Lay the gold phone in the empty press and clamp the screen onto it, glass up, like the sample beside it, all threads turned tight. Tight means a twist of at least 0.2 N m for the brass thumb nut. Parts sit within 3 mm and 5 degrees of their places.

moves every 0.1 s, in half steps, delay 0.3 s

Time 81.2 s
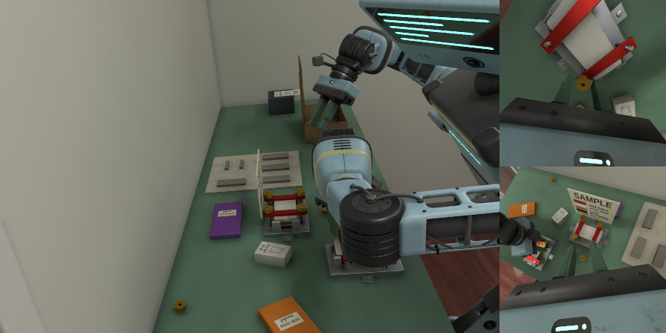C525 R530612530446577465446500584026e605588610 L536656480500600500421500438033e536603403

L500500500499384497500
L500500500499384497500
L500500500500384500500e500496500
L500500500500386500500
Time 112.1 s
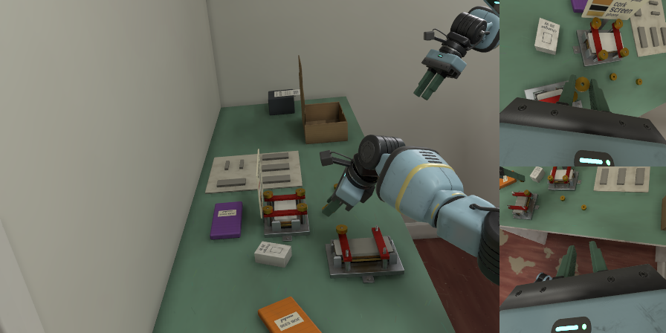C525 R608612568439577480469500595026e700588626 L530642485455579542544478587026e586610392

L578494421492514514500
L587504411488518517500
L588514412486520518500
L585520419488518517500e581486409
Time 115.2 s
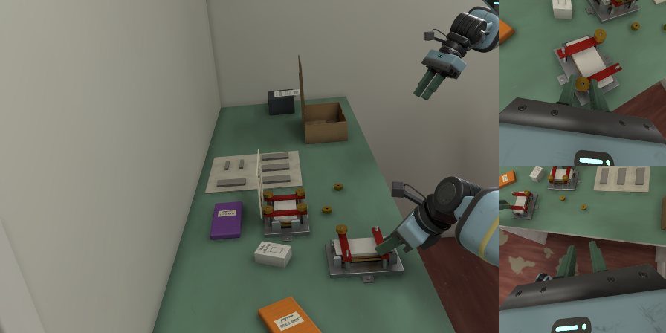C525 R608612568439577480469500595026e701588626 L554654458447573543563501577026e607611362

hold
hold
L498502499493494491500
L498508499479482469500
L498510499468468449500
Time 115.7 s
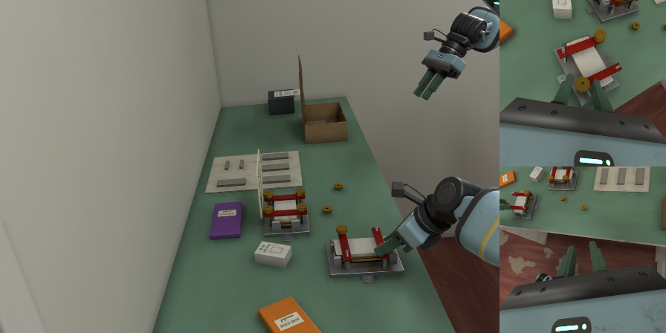C525 R608612568439577480469500595026e701588626 L554654458447573543563501577036e607611362

L503508499466454437500
L506506496472440433500e431482594
L506504496480428437500
L505500498489416450500
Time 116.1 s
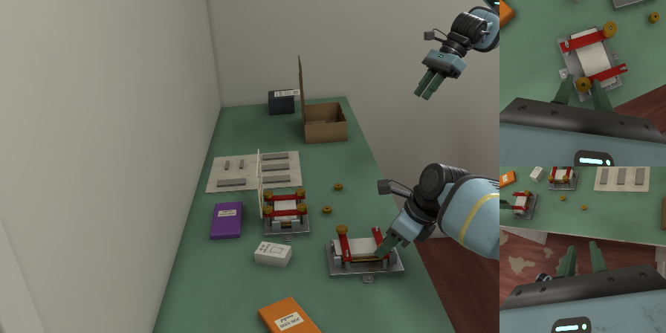C525 R608612568439577480469500595026e701588626 L554655458460588526553499585036e599611370

L503500499499406473500
L501500498501398494500
L500500500500396500500
L499500502500396500500e499498502
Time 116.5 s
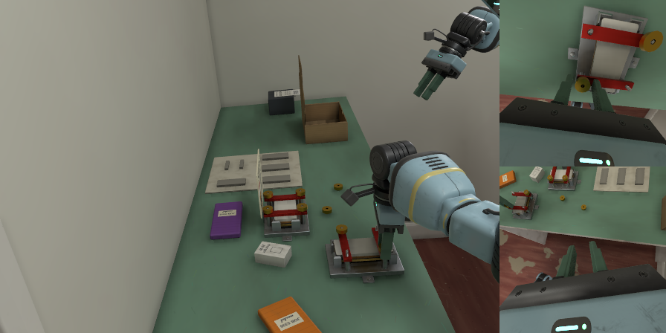C525 R608612569439577480469500595026e700588626 L555656458497600501503500600036e588609387

L500502500500396500500
L500500500500394500500
L500500500500394500500
L500500500500412500500
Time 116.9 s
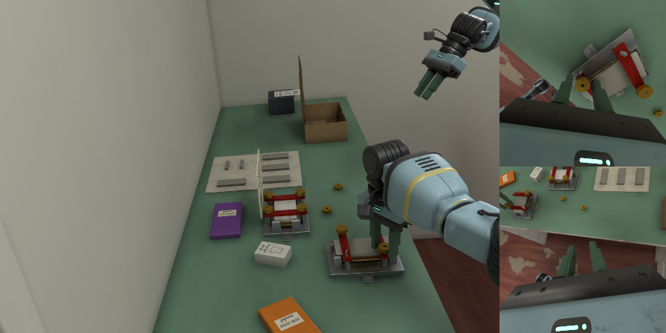C525 R608612568439577480469500595026e700588626 L555656457500600500433500574036e587610388

L500500500500452500500
hold
hold
L500498500500550500484
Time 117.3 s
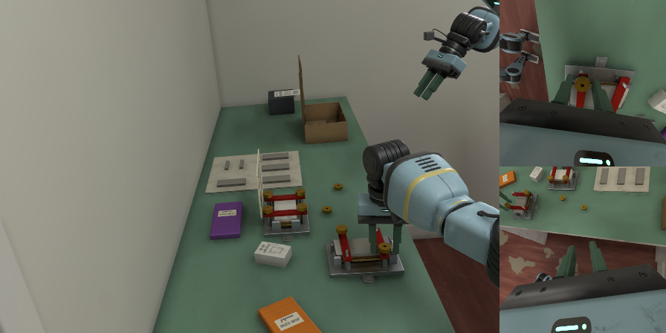C525 R608612568439577480469500595026e700588626 L555656457500600500401500510036e587611388

L502496501500600500500e500492500
L502498501500616500500
L500500500500616500500
L500500500500616500500
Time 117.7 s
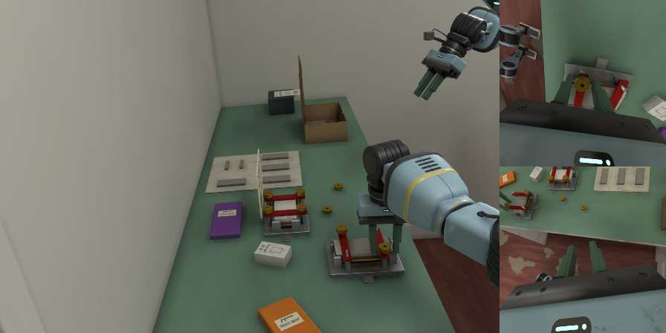C525 R608612568439577480469500595026e701588626 L555656457500600500402500517034e587611388

L500500500500616500500
L500500500500616500500e498490499
L500500500500616500500
L500500500500616500500
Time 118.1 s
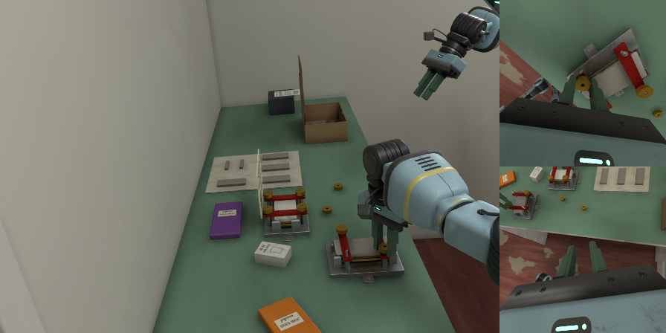C525 R608612568439577480469500595026e701588626 L556656457500600500449500586025e587610388

L500500500500616500500
L500500500502614501500
L500500500502614501500
L500500500500616500500e500494500
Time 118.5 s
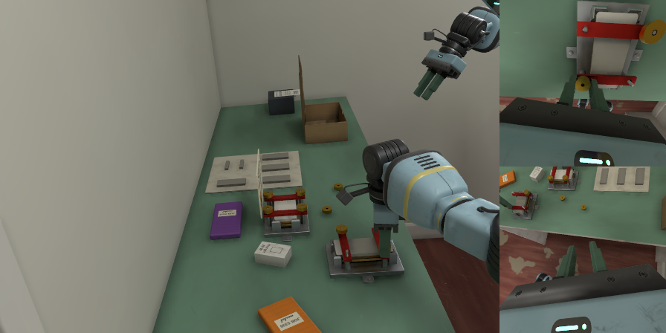C525 R608612568439577480469500595026e700588626 L556656457500600500532500595025e587609388

L500500500500616500500
L500500500500616500500
L500500500500614500500
L500500500500616500500
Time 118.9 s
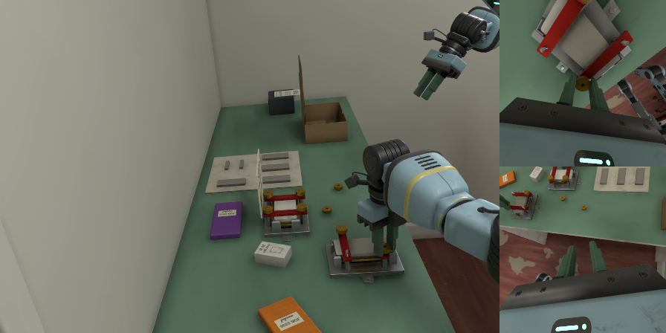C525 R608612568439577480469500595026e701588626 L556656457500600500592500538025e587608388

L500500500500616500500e500494500
L500500500500616500500
L500500500500616500500
L500500500500614500500
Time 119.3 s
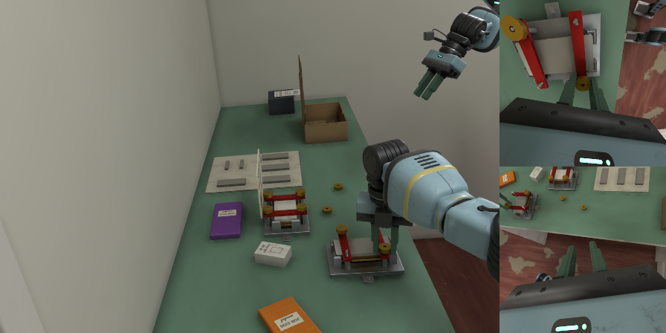C525 R608612568439577480469500595026e701588626 L556656457500600500589500455025e587608388

L500500500502614501500
L500500500502616501500e499490497
L500500500500616500500
L500500500500606500510
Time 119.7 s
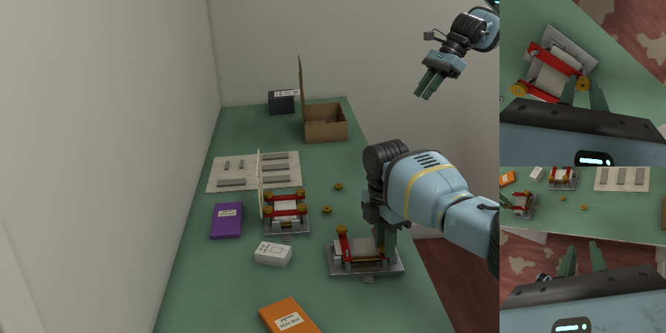C525 R608612568439577480469500595026e701588626 L556656457500600499515499401025e587607388

L500498500500530500507
L500498500500442500500
L500498500500396500500
L500500500500386500500
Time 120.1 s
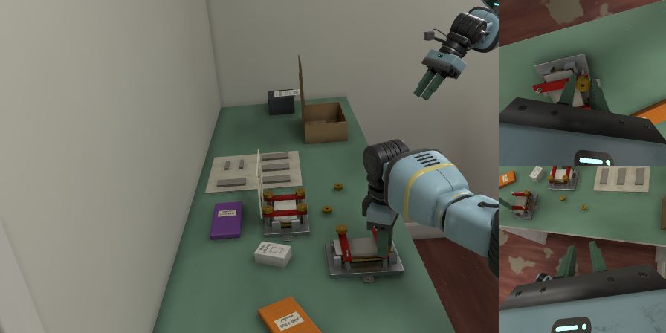C525 R608612569439577480469500595026e700588626 L556656458500600500445500416030e587606388

L500500500500384500500e500496500
L500500500500384500500
L500500500500384500500
L500502500501384498500
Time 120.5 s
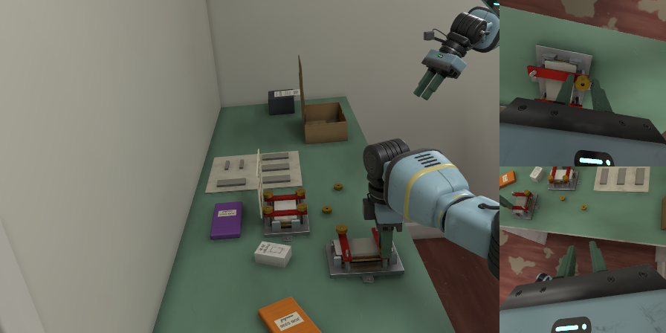C525 R608612568439577480469500595026e700588626 L556655457500600500502500400032e587607388

L499500502500386500500
L500500500500386500500
L500500500500384500500e501498498
L500500500500384500500
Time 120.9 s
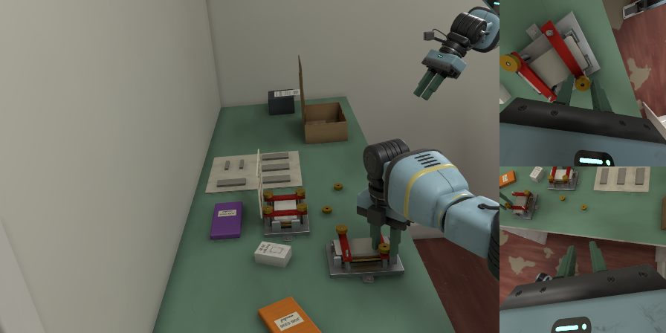C525 R608612568439577480469500595026e700588626 L556656457500600500577500437032e587607388

L500498500500386500500
L500500500500386500500
L500500500500386500500
L500500500500384500500e500498500
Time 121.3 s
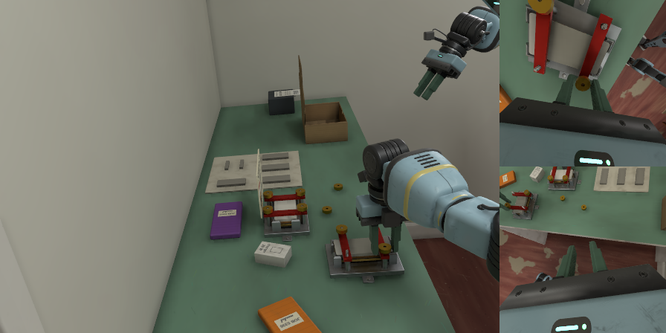C525 R608612568439577480469500595026e700588626 L555655458500600500599500517032e587607388

L500500500500384500500
L500500500500386500500
L500502500500386500500
L500500500500384500500
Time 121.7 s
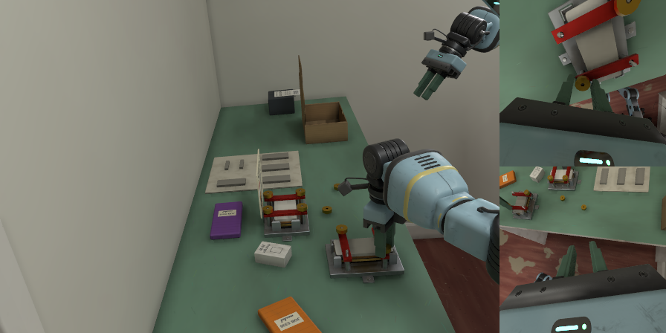C525 R608612568439577480469500595026e701588626 L556655458500600500552500586032e587608388

L500500500500384500500e500500500
L500500500500386500500
L500500500500386500500
L500500500500384500500
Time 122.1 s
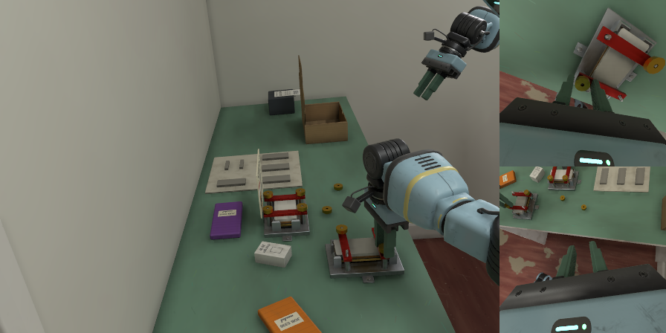C525 R608612568439577480469500595026e701588626 L555655458500600500469500595032e587609388

L500500500500388500488e500500500
L500500500500454500500
L500500500500544500500
L500500500500598500500
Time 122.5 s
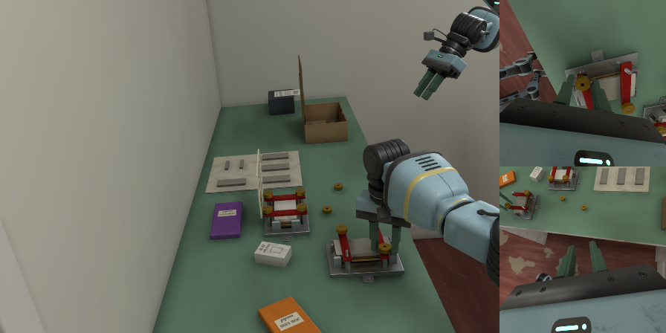C525 R608612568439577480469500595026e701588626 L555656458500600500408500539032e587610388

L500500500500612500500
L500500500500614500500
L500500500500616500500
L500500500500616500500e498488499
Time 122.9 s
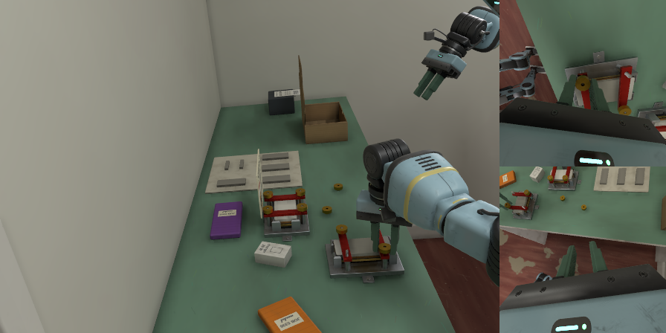C525 R608612568439577480469500595026e701588626 L556656458500600500414500550026e587610388

L500500500500616500500
L500500500500616500500
L500500500500616500500
L499500502500614500500
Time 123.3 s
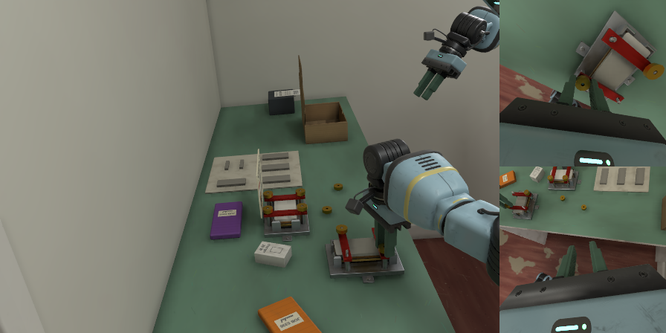C525 R608612568439577480469500595026e700588626 L556656457500600500481500598026e587609388

L499500502500614500500
L499500502500616500500
L499500502500616500500e501492498
L499500502502616501500
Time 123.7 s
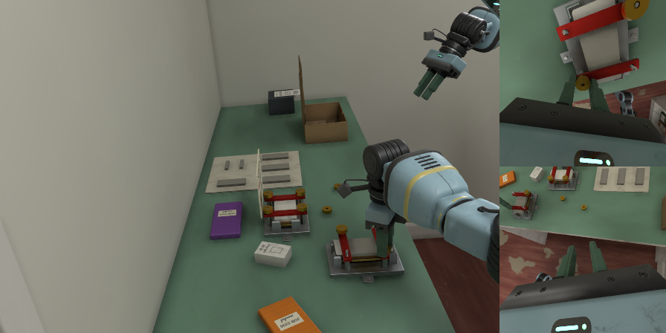C525 R608612568439577480469500595026e700588626 L556656457500600500562500579026e587608388

L500500500502616501500
L501500498500616500500
L498500499500614500500
L498500499500614500500
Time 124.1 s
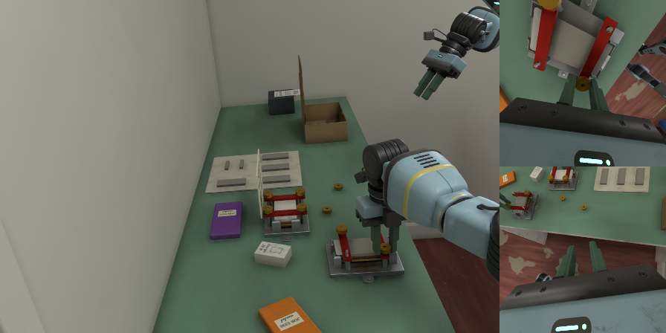C525 R608612568439577480469500595026e701588626 L556656458500600500600500505025e587607388

L498500499499616502500e500494500
L498500499499616502500
L498500499500614500500
L498500499500614500500
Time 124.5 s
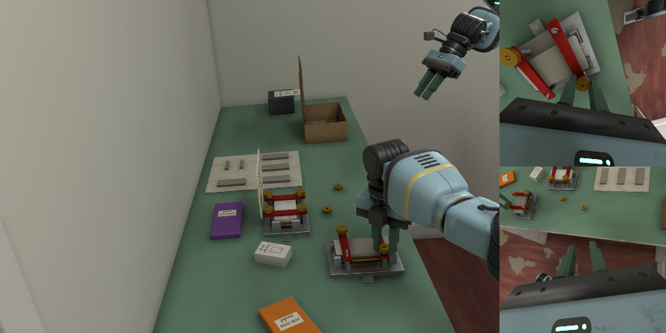C525 R608612568439577480469500595026e701588626 L556656458500600500561500421025e587607388

L497500501500616500500
L497500501500616500500e498490499
L497500501500590500500
L497500501502544501500
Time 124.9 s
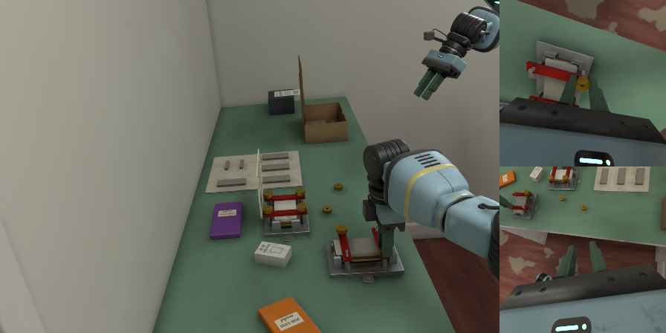C525 R608612568439577480469500595026e701588626 L556656457500600500491500400025e587607388

hold
hold
L497500501500452500510
L497500501500404500508
